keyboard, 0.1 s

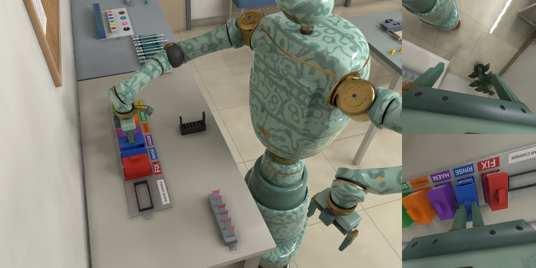R -263 923 891, 0 100 0, 29 0 -96, 13. L 352 862 480, -1 100 0, 53 1 -85, 110. Base. Camera 1039, 0 71 70, 100 0 0

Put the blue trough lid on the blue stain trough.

R> x4
